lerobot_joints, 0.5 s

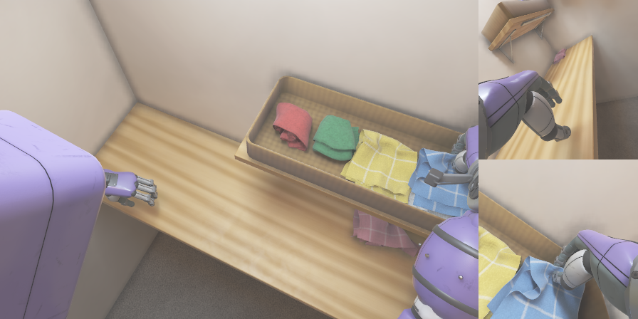R joints 69 40 -9 74 41 -74 -3, 642 -408 1146, 26 0 -97, 97 0 26, 0, tips 15 43 122, 21 57 125, 4 57 124, -13 53 122. L joints 9 31 8 106 79 -76 -63, 375 220 888, 12 -25 -96, -43 86 -28, 46, tips 15 -16 124, 21 -77 125, 4 -78 125, -13 -78 122. Torso joints 505. Base. Camera 183 -213 1748, 42 26 -87, 44 -90 -5
{"right_j1.pos": 69.0, "right_j2.pos": 39.9, "right_j3.pos": -9.4, "right_j4.pos": 74.5, "right_j5.pos": 41.5, "right_j6.pos": -73.7, "right_j7.pos": -3.1, "right_grip.pos": 0, "right_thumb_x.pos": 14.7, "right_thumb_y.pos": 43.4, "right_thumb_z.pos": 121.6, "right_index_x.pos": 21.3, "right_index_y.pos": 56.6, "right_index_z.pos": 124.6, "right_middle_x.pos": 3.6, "right_middle_y.pos": 56.5, "right_middle_z.pos": 124.2, "right_ring_x.pos": -12.7, "right_ring_y.pos": 53.0, "right_ring_z.pos": 121.8, "left_j1.pos": 9.0, "left_j2.pos": 31.0, "left_j3.pos": 8.2, "left_j4.pos": 106.3, "left_j5.pos": 78.9, "left_j6.pos": -76.0, "left_j7.pos": -62.9, "left_grip.pos": 48, "left_thumb_x.pos": 14.8, "left_thumb_y.pos": -16.2, "left_thumb_z.pos": 124.2, "left_index_x.pos": 21.3, "left_index_y.pos": -77.2, "left_index_z.pos": 125.5, "left_middle_x.pos": 3.8, "left_middle_y.pos": -77.9, "left_middle_z.pos": 125.5, "left_ring_x.pos": -12.9, "left_ring_y.pos": -78.1, "left_ring_z.pos": 121.7, "t1.pos": 504.8, "forward.pos": 0.0, "left.pos": 0.0, "turn_left.pos": 0.0}

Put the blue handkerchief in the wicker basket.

{"right_j1.pos": 78.8, "right_j2.pos": 36.6, "right_j3.pos": -16.0, "right_j4.pos": 65.4, "right_j5.pos": 33.6, "right_j6.pos": -84.9, "right_j7.pos": 4.7, "right_grip.pos": 0, "right_thumb_x.pos": 16.8, "right_thumb_y.pos": 51.3, "right_thumb_z.pos": 118.2, "right_index_x.pos": 20.6, "right_index_y.pos": 48.7, "right_index_z.pos": 121.6, "right_middle_x.pos": 3.9, "right_middle_y.pos": 54.8, "right_middle_z.pos": 123.1, "right_ring_x.pos": -12.7, "right_ring_y.pos": 53.8, "right_ring_z.pos": 121.8, "left_j1.pos": 9.0, "left_j2.pos": 31.0, "left_j3.pos": 8.2, "left_j4.pos": 106.3, "left_j5.pos": 78.9, "left_j6.pos": -76.0, "left_j7.pos": -62.9, "left_grip.pos": 49, "left_thumb_x.pos": 15.0, "left_thumb_y.pos": -16.5, "left_thumb_z.pos": 124.2, "left_index_x.pos": 21.3, "left_index_y.pos": -76.9, "left_index_z.pos": 125.5, "left_middle_x.pos": 3.9, "left_middle_y.pos": -77.7, "left_middle_z.pos": 125.4, "left_ring_x.pos": -12.9, "left_ring_y.pos": -77.9, "left_ring_z.pos": 121.7, "t1.pos": 504.8, "forward.pos": -0.2, "left.pos": 0.0, "turn_left.pos": 0.0}
